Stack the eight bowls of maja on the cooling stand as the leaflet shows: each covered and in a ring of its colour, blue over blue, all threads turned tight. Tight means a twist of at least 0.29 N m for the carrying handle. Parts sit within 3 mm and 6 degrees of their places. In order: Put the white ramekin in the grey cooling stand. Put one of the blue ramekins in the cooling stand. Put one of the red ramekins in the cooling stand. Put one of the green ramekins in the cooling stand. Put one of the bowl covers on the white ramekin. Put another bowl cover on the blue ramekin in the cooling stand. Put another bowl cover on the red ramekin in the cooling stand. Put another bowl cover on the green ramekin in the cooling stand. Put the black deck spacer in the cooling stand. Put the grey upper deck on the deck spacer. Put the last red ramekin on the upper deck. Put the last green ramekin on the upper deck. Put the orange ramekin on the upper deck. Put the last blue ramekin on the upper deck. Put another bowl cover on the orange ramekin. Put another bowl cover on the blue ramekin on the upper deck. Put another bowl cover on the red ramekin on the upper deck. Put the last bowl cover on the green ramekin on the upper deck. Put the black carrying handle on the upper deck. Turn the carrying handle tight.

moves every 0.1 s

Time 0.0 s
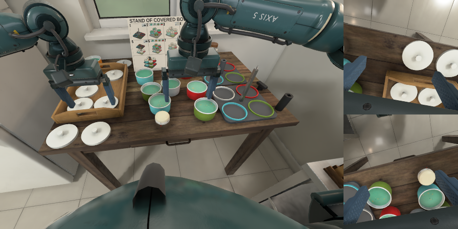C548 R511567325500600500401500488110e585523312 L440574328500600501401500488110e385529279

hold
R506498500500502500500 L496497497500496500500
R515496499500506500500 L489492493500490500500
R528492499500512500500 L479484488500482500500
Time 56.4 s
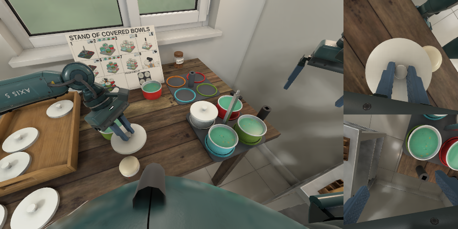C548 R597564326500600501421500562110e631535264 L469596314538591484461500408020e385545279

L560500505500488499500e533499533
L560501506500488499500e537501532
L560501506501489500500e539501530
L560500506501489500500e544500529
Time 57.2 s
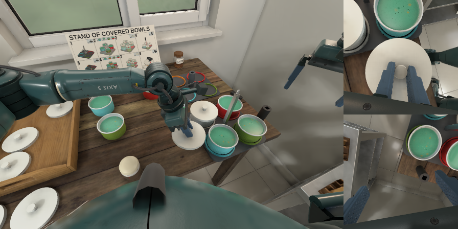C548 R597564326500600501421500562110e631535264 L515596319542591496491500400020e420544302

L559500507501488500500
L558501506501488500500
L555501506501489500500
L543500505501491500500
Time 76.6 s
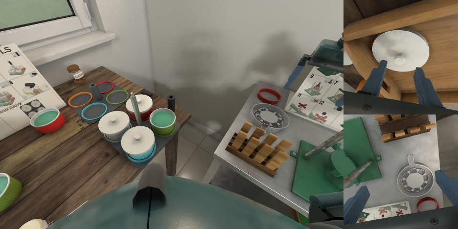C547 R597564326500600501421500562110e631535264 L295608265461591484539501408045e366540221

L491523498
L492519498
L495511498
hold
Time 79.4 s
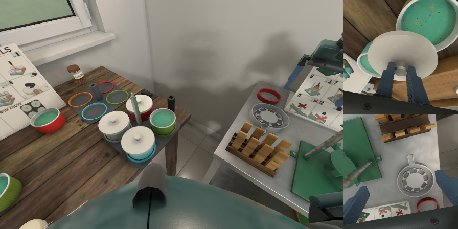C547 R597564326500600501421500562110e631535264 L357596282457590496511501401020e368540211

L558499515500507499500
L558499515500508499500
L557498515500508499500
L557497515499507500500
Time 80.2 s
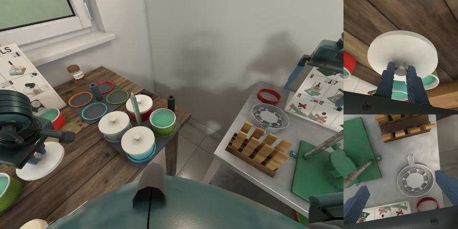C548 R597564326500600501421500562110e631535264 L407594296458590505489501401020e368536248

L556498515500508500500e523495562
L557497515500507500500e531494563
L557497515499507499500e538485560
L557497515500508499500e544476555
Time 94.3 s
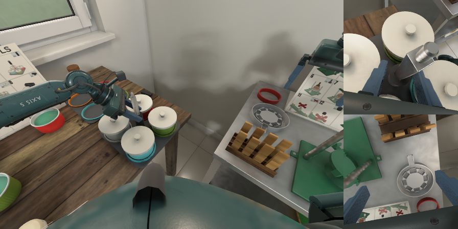C548 R597564326500600501421500562110e631535264 L470598340563576514521501402044e385555277

L500448500
L500443500
L499443501
L497444503499498500500
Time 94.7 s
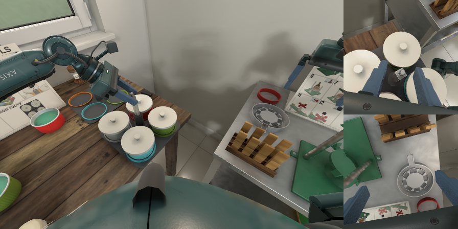C548 R597564326500600501421500562110e631535264 L470574340563576514521501402044e385546279

L489454509499492501514
L474479521499481503500
L460501532498473505500e491489490
L454513536497469505500e492491491
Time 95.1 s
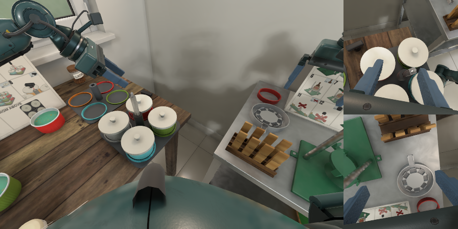C547 R597564326500600501421500562110e631535264 L460564348555579526543500410058e383539278

L453516536497468505500
L453517534497468505500
L453517534497468505500
L453516533496468504500
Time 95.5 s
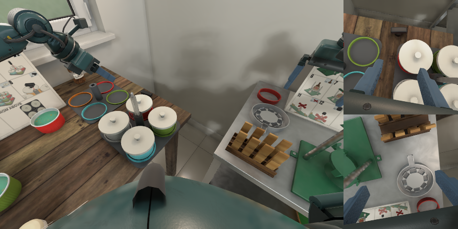C548 R597564326500600501421500562110e631535264 L440570362534584543579500438058e382538276

L453517533495468503500
L453517532495468503500
L453516531495468502500
L453516531495468502500
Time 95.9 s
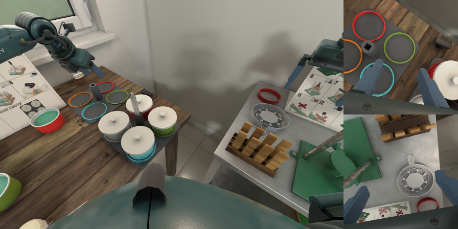C548 R597564326500600501421500562110e631535264 L423576374513587547597500474058e386537281

L457521528495471501500
L468532522496478501500
L479539513498486501500
L491534506499493501500
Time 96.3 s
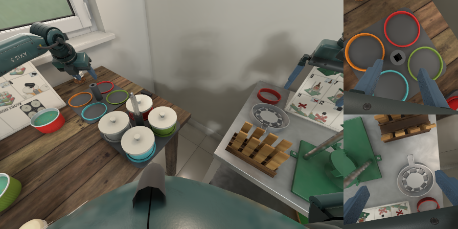C548 R597564326500600501421500562110e631535264 L406589384495591542599500512058e393541288

L498523502500498500500
L501511500
hold
hold
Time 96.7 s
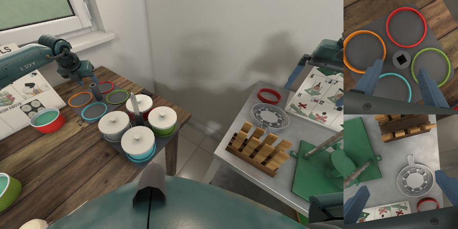C548 R597564326500600501421500562110e631535264 L406595385494591542599500514058e394543288

hold
hold
hold
L501500500
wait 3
L500508504
L499516507
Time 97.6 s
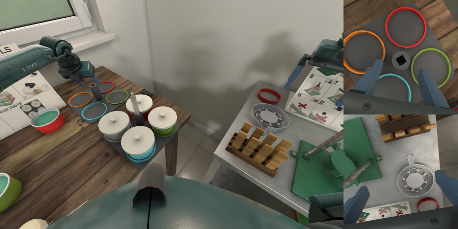C547 R597564327500600501421500562110e631535264 L406597386494591542599500514058e394544289

L499523510
L498523511
L499521510
L499516508
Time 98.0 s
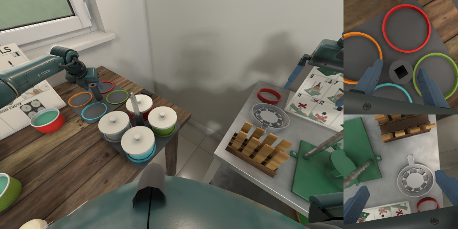C548 R597564326500600501421500562110e631535264 L405606390494591542599500514058e400548292

L499509504
hold
L499500501
L500500500500500500466
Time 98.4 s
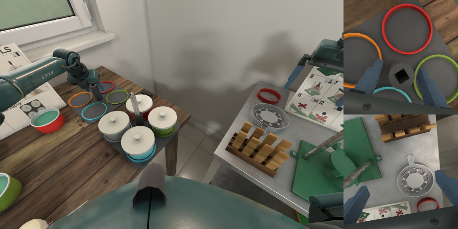C547 R597564326500600501421500562110e631535264 L405607391494591542599500514058e402549293

hold
L500500500
hold
hold
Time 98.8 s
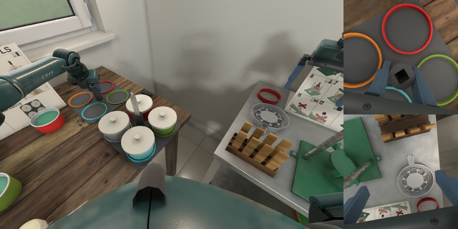C548 R597564326500600501421500562110e631535264 L405607391494591542599500514034e402549293

hold
L500498500
L500489500
L500476500
L501457501
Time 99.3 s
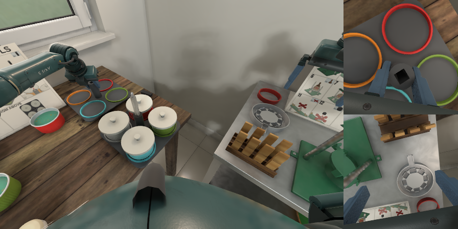C548 R597564326500600501421500562110e631535264 L405602390494591541599500514034e401547293

L501445500
L501439500
L500439500501500500500
L500440500
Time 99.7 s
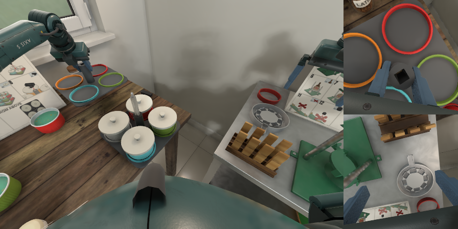C548 R597564326500600501421500562110e631535264 L405578390495591542599500514034e400537293

L502441499
L509443494
L517448486
L528459477
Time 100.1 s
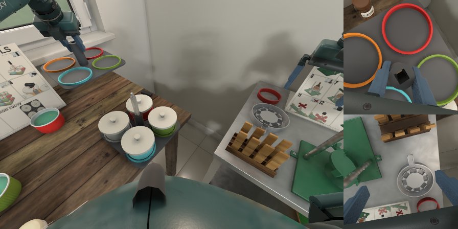C548 R597564326500600501421500562110e631535264 L410556386494591542599500514034e401526293

L537471470500499500500e487486488
L543482466e487488487
L544487465
L545490464500500500500
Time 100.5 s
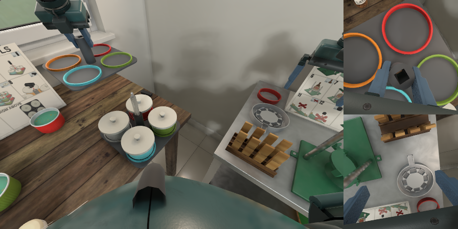C548 R597564326500600501421500562110e631535264 L427548373494591542599500515034e396521288

L546491464
L546495463500499500500
L546498463
L546502463
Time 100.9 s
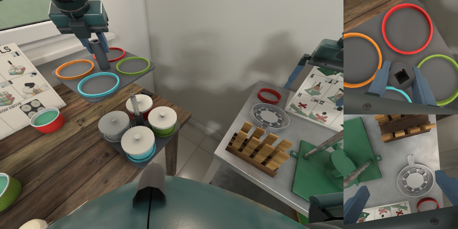C548 R597564326500600501421500562110e631535264 L446547358493590542599500517034e396519287

L546506464
L545511465
L541513468
L532512475
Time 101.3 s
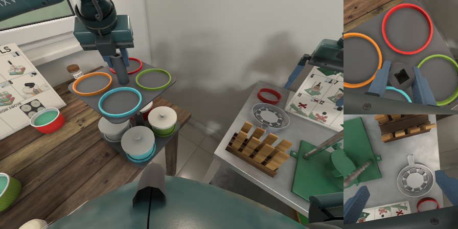C548 R597564326500600501421500562110e631535264 L464551344493590542599500517034e401518290

L521509483499499500500
L511505491
L504501496500500500500
hold
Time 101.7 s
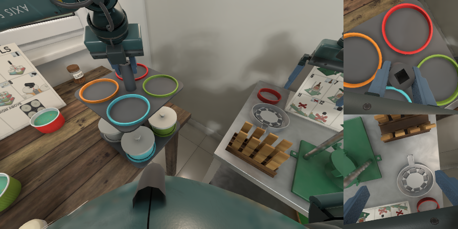C548 R597564326500600501421500562110e631535264 L468553341493591542598500517034e404518292

hold
L500506500500500499500
L499513499
L499515499
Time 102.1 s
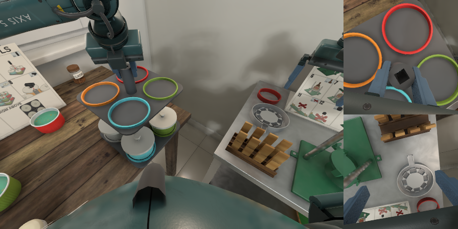C548 R597564326500600501421500562110e631535264 L468556341493591542598499517034e402520292

L500511499500501500500
L500509499
L500510499
L500514500e498504500
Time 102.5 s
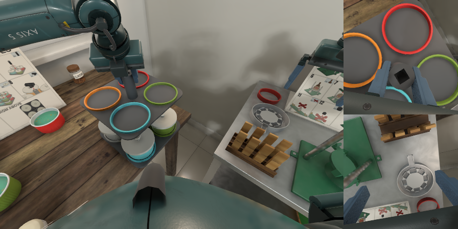C548 R597564326500600501421500562110e631535264 L467561341494591542599499516034e402522292

L500520500e497507500
L500530500e497513501
L500537500e498518502
L500534500e499517502
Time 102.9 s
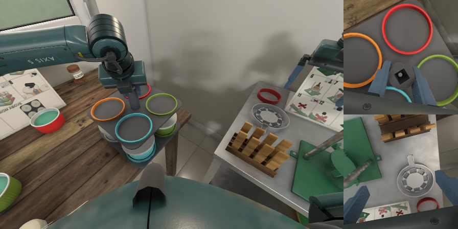C548 R597564326500600501421500562110e631535264 L467576341494591542599499517034e401528293

L500525500e499512501
L500516500e501506501
L500511500
hold
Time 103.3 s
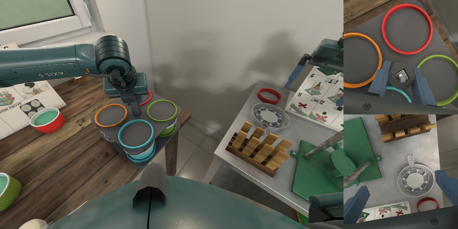C548 R597564326500600501421500562110e631535264 L467582341493591542599499517034e401531293

hold
hold
L500502500500500500516
hold
hold
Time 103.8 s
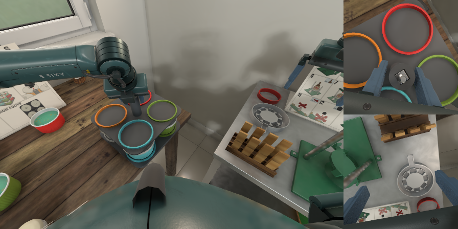C548 R597564326500600501421500562110e631535264 L467582341493591542599499517048e401532293

hold
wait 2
L500493500
L500482500
L500466500
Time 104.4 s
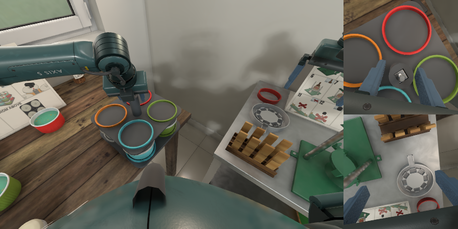C548 R597564326500600501421500562110e631535264 L467579341494591542599499517050e401530293

L500453500
L493453501499505500500
L480467501497513500500
L465488502495522500540
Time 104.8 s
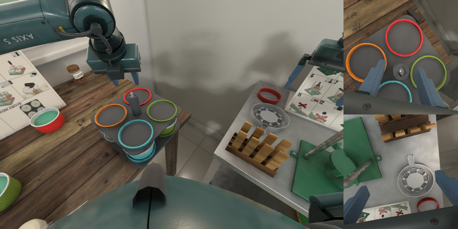C548 R597564326500600501421500562110e631535264 L465563341496591541599500512050e397523290

L455508503494528500540
L450521503494531501540
L449524502494533501540
L450524502494533502538
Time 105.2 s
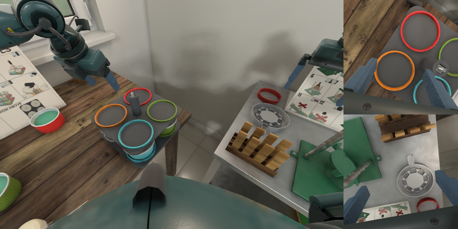C548 R597564326500600501421500562110e631535264 L444568342512594531594499466081e383531277

L449525502494533504500
L448525502495533505500e488507483
L447524502495533505500e491507487
L447523502496533505500e495507492
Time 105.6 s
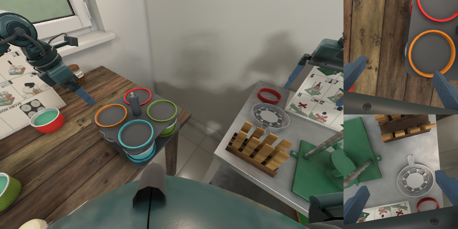C548 R597564326500600501421500562110e631535264 L423578343517597516569500427110e377536270

L447525502496533506500
L446524503497533506500
L446524503498533507500
L446524503499533507500
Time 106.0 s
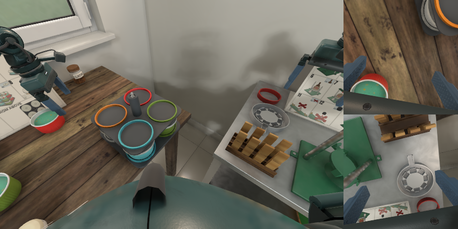C548 R597564326500600501421500562110e631535264 L400588344514599504529500404110e377539269

L446524503500534507500
L446524504500533507500
L447523504501532507500
L454520504502528506500
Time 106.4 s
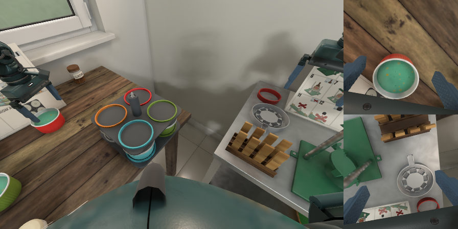C548 R597564326500600501421500562110e631535264 L378598345506600499482500402110e378542271

L467514504502521505500
L481508502501512504500
L492503501501505502500
hold
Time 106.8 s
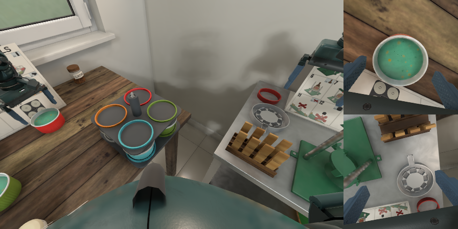C548 R597564326500600501421500562110e631535264 L368603346501600501463501407110e379543272

L500500501500500500500
hold
hold
hold
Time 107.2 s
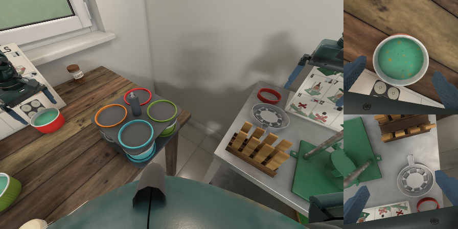C548 R597564326500600501421500562110e631535264 L368603346501600500463501407110e379543272

L500506500
L500514500
L500521500
L500524500
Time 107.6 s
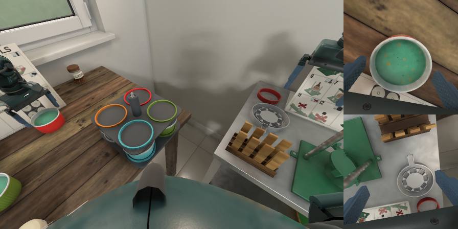C548 R597564326500600501421500562110e631535264 L368609346501600500463501407110e380545272

L500521500
L500516499
L500508500
hold
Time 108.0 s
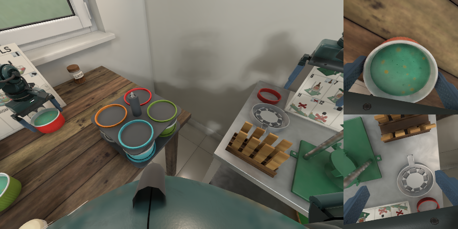C548 R597564326500600501421500562110e631535264 L368614346501600500463501407110e380548273

hold
L500499500500500500487
hold
hold
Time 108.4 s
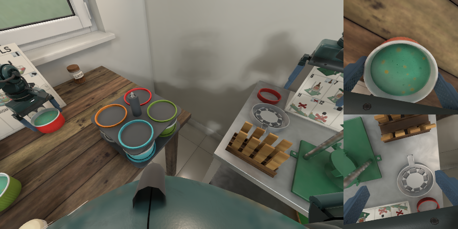C548 R597564326500600501421500562110e631535264 L368614346501600500463501407104e380548273

hold
L500499500
L502492500
L507483501500500500490
L518474504
L531470506
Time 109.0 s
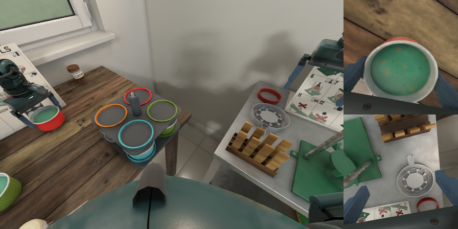C548 R597564326500600501421500562110e631535264 L372609347501600500463501407104e380545273

L540468507e501484503
L544467507
L545466507500500500500
L546467508
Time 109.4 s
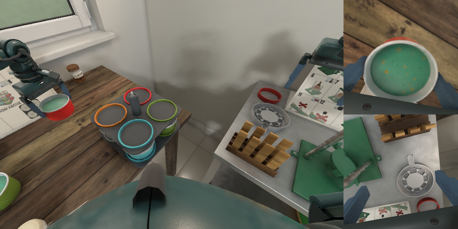C548 R597563326500600501421500562110e631535264 L389595350500600501463501407104e381539275

L547469508
L548472508
L550475508
L551479508
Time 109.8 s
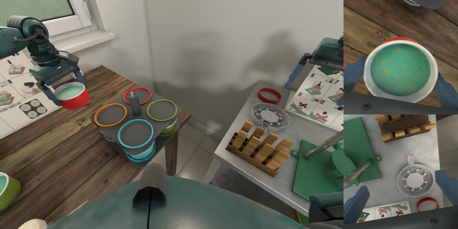C548 R597563326500600501421500562110e631535264 L409584353500600500463501407104e387535282

L553483509
L553487509
L554492509
L555496508
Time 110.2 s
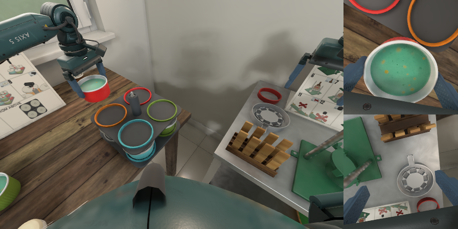C548 R597563326500600501421500562110e631535264 L431579357500600500463500407104e397533291

L555500509
L554502509
L552504508
L548504507
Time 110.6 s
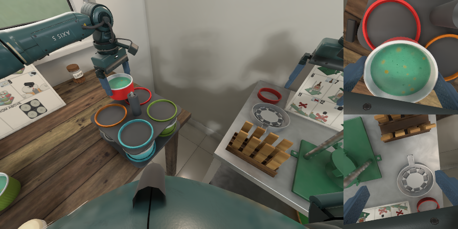C548 R597563326500600501421500562110e631535264 L451580360501600500463500407104e411533299

L537503506
L524501504
L511500502
hold
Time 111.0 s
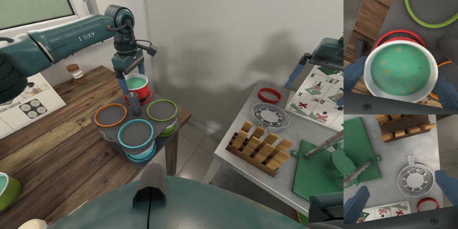C548 R597563326500600501421500562110e631535264 L465582362501600500463500407104e420533302

hold
hold
L501503499
L501507499
L501509499
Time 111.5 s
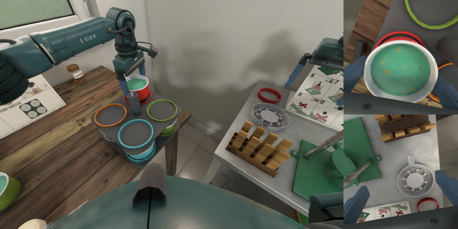C548 R597563326500600501421500562110e631535264 L465584362501600500463500407104e420534302

L500508500
L500507500
L500506500
L500503500
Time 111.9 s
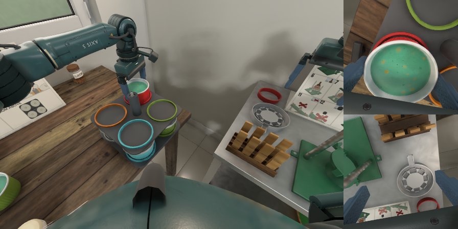C548 R597563326500600501421500562110e631535264 L465587362501600500463500407104e420536302

hold
hold
L500501500500500500510
hold
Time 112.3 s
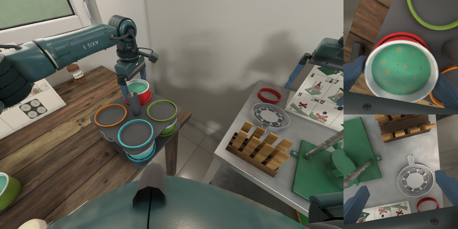C548 R597563326500600501421500562110e631535264 L465587363501600500463500407110e420536303

hold
hold
L500494499
L500483499
L500469500
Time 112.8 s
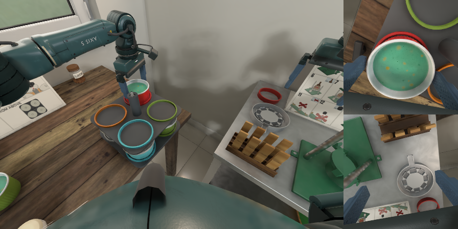C548 R597563326500600501421500562110e631535264 L465583362501600500463500407110e420535303

L499456499
L490459491500501499500
L475478478499502497500
L462499469498503496500
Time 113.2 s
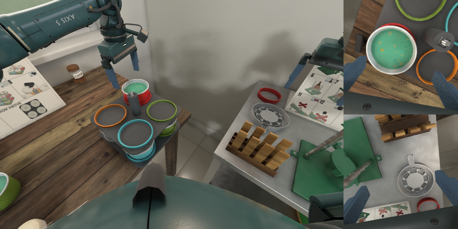C548 R597563326500600501421500562110e631535264 L458570357503600500461501408110e414528300

L458510465498503496500
L459514464498503496500
L459516464497503496500e453511466
L459516464497503496500e456509462
